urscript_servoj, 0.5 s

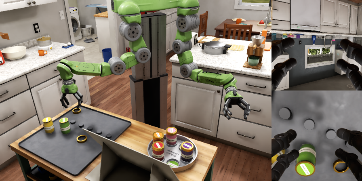R joints 90 -22 83 45 130 135 -24, 79 -601 140, 0 1 -100, 44 90 0, 60, tips 18 -38 146, 18 38 146, -18 39 146, -18 -38 146. L joints 16 -14 27 88 70 -60 -132, 618 190 163, 85 -41 -34, 43 90 0, 68, tips 18 42 146, 18 -42 147, -18 -41 146, -18 42 146. Torso joints 824. Base. Camera 1421 -656 883, -84 30 -46, 36 93 -5
servoj([1.5749, -0.3830, 1.4422, 0.7868, 2.2669, 2.3499, -0.4255]) # right
rq_move(133) # right
set_thumb([0.018, -0.038, 0.146]) # right
set_index([0.018, 0.038, 0.146]) # right
set_middle([-0.018, 0.039, 0.146]) # right
set_ring([-0.018, -0.038, 0.146]) # right
servoj([0.2845, -0.2417, 0.4630, 1.5292, 1.2183, -1.0467, -2.2969]) # left
rq_move(117) # left
set_thumb([0.018, 0.042, 0.146]) # left
set_index([0.018, -0.042, 0.147]) # left
set_middle([-0.018, -0.041, 0.146]) # left
set_ring([-0.018, 0.042, 0.146]) # left
set_torso([0.824])
set_base([0.000, 0.000, 0.0000])

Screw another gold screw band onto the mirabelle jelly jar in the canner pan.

servoj([1.5779, -0.3843, 1.4432, 0.7874, 2.2676, 2.3495, -0.4283]) # right
set_thumb([0.018, -0.039, 0.146]) # right
set_middle([-0.018, 0.038, 0.146]) # right
servoj([0.2862, -0.2466, 0.4642, 1.5346, 1.2200, -1.0483, -2.2971]) # left
rq_move(116) # left
set_thumb([0.018, 0.043, 0.147]) # left
set_index([0.018, -0.041, 0.146]) # left
set_middle([-0.018, -0.042, 0.146]) # left
set_base([0.033, 0.017, -0.1889])
